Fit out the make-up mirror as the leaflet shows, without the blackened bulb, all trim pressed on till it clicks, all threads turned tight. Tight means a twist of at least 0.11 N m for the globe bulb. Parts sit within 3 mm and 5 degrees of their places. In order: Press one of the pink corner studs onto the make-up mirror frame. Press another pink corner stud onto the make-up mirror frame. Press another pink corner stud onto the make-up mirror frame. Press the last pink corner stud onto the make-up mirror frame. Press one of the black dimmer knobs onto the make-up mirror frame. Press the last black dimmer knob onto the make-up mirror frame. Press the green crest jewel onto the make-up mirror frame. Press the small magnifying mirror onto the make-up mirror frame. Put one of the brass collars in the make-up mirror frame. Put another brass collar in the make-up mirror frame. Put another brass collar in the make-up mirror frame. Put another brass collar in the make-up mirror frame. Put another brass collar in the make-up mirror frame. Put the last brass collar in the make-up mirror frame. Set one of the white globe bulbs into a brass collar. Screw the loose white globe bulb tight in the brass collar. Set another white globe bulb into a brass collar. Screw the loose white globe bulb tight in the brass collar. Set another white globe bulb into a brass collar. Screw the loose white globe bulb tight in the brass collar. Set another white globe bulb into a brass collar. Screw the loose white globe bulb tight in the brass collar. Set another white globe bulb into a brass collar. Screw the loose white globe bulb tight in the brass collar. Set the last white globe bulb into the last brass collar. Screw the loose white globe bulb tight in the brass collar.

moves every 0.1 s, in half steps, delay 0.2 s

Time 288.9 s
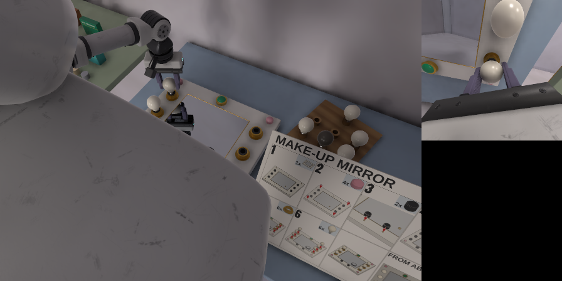C556 R456678422500600500401500517044e400598355

hold
R501502497
hold
R501502497501500502510
R501502497501498502500
R501502497498494501500
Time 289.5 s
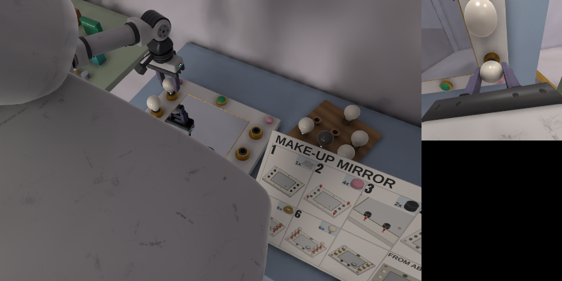C556 R456678422500600500412500547044e400599355

R501502497498484501500e501504502
R501502497500470500500
R499500498500448500500
R500500500500426500500
R500500500500406500500
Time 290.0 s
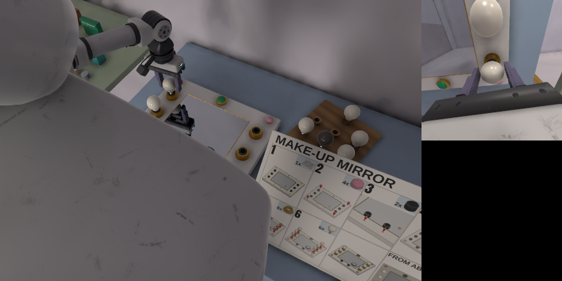C556 R456679422500600500406500533054e399599355

R500500500500394500500
R500500500501388497500
R502500499501386497500
R500500500500386500500
R500500500500386500500
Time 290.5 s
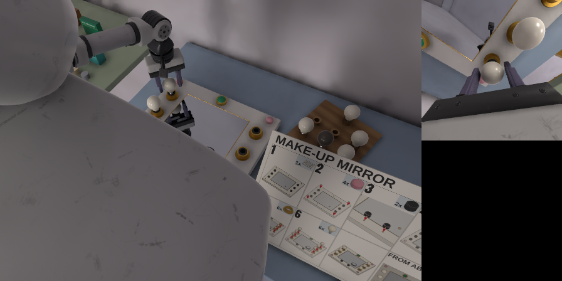C556 R456679422500600500416500446054e400597355

R500500500500386500500e500498500
R500500500501386497500
R500500500501386497500
R500500500500386500500
R500500500500386500500
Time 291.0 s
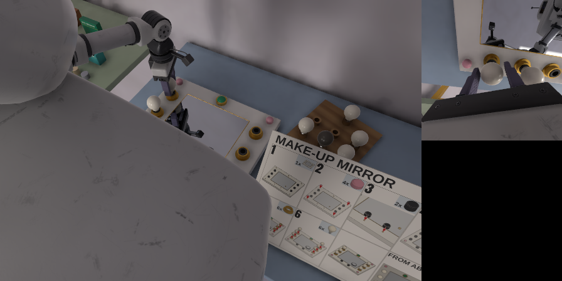C556 R456679422501600500504500400054e400596355

R500500500500386500500
R500500500500386500500
R501500502502386499500
R500500500502386499500
R499500498499386498500
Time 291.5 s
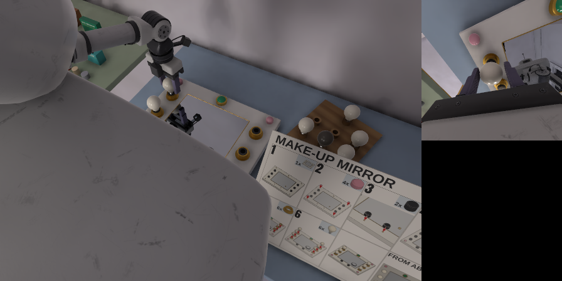C556 R456679422500600500588500453054e401592356

R500500500499386498500
R501500502500386500500
R500500500500386500500
R500500500502390499500
R500500500502412499500
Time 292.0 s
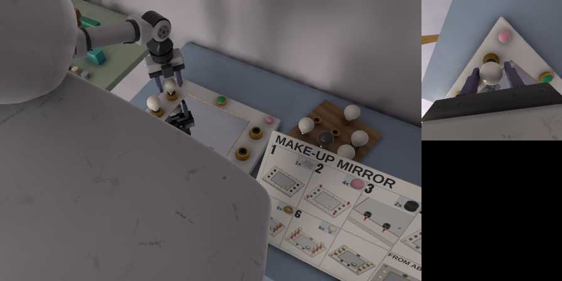C556 R456679422500600500590500544054e403589356

R500500500500440500500
R500500500500468500500
hold
hold
hold
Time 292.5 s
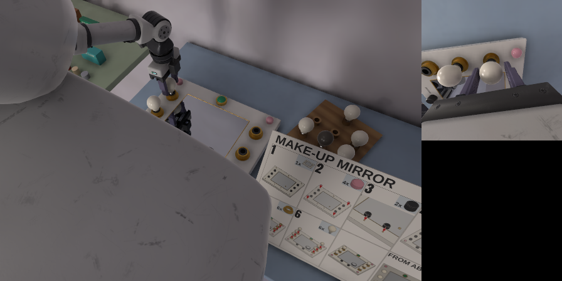C556 R456679422500600501542499591054e404586356

R500500500498502501487
R500500500500504500500
R500500500500514500500
R500500500500530500500e494514499
R500500500500552500500
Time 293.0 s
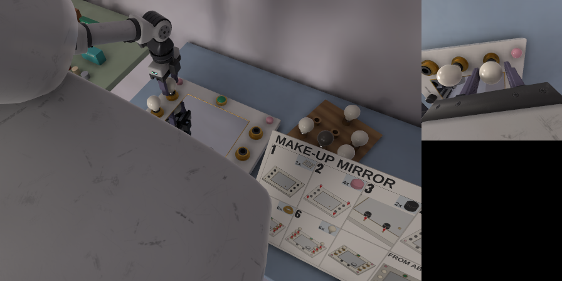C556 R456679422500600501545500589053e404586356

R501500502500572500500
R501500502500594500500
R501500502500608500496
R502500503500614500500
R502500503500614500500
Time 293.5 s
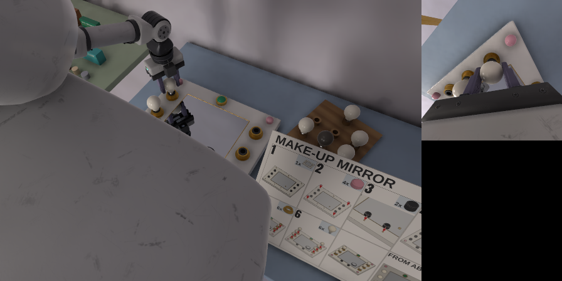C556 R456679421500600500592500538044e402590356

R502500503500614500500
R502500503501614502500
R502500503503614501500
R502500503500614500500
R504500502500616500500
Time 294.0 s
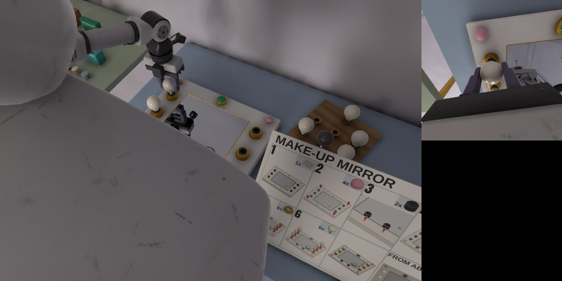C556 R456679421500600500580500440044e401593355

R504500502500616500500
R504500502500616500500
R504500502500614500500
R504502502500614500500
R504502500500614500500
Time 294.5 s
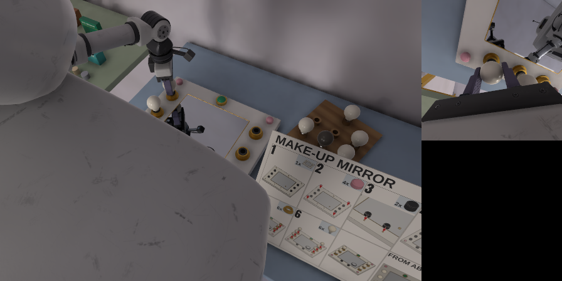C556 R456679422500600499488499401044e400596355

R504502500500616500500
R504502500500616500500
R504502500500614500500
R504502500500614500500
R502502499498616501500
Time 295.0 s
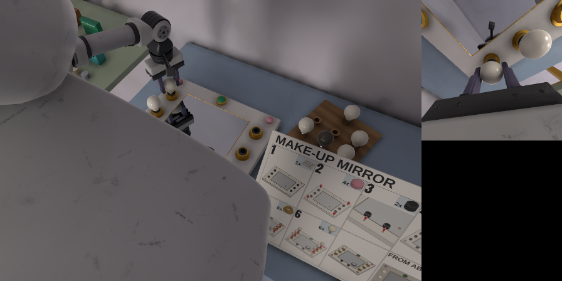C556 R456679422500600500413500451044e400598355

R502502499498610501500
R502500499500580500500
R502500499501548502500
R502500499501522502500
hold
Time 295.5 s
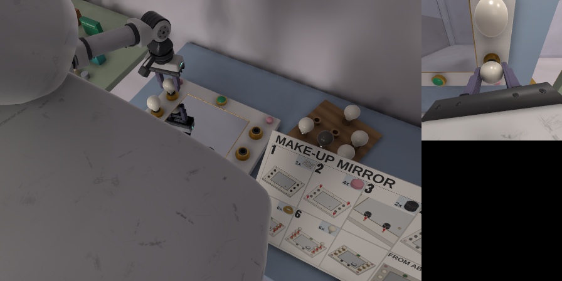C556 R456679422500600500408500538044e400599355

hold
R502500499500498500510
R502500499500496500500
R502500499500484500500
R502500499500470500500
R502500499500448500500
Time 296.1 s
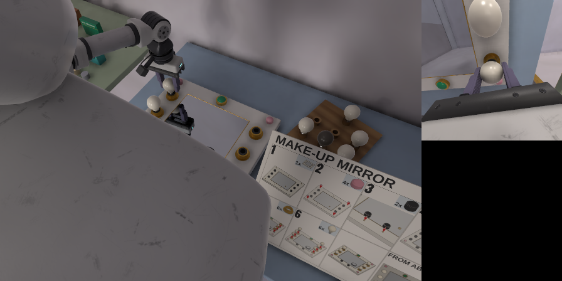C556 R456679422500600500408500540044e399599355

R500500500500426500500e500502500
R500500500500406500500
R498500501500394500500
R500500500500388500500
R500500500499386498500
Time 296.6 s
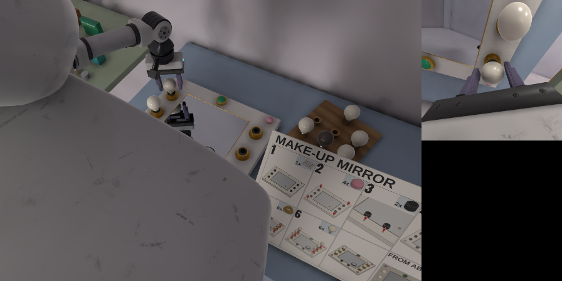C556 R456679422500600500401500488054e400599355

R500500500501386497500
R500500500502386499500
R500500500500386500500
R500500500500386500500
R500500500500384500500
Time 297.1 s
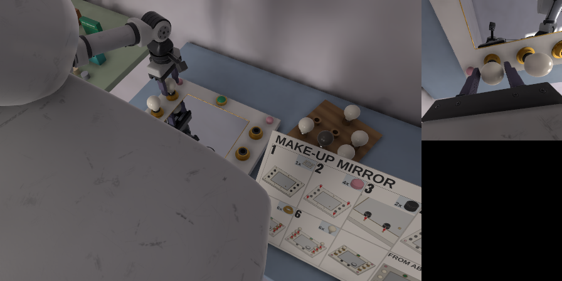C556 R456679422500600500469500405054e400596355

R500500500501386497500
R500500500501386497500e499496498
R500500500500386500500
R500500500500386500500
R500500500500386500500
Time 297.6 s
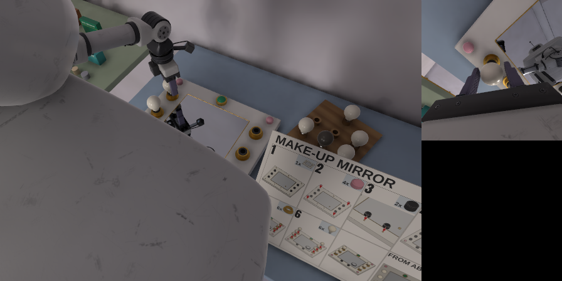C556 R456679422501600500559500419054e401595355

R500500500500386500500
R500500500500386500500
R500500500502386499500
R500500500502386499500
R500500500500386500500e503492501
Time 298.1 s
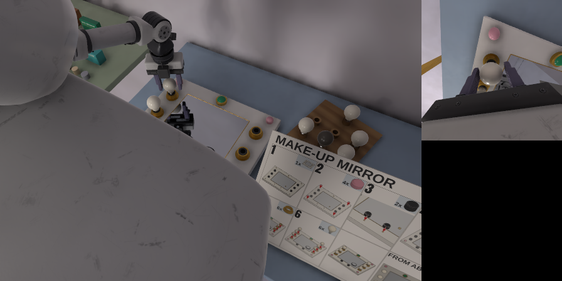C556 R456679422500600500598500520054e402590356

R500500500499390498500
R500500500499408498500
R500500500500434500500
R500500500500464500500
R500500500
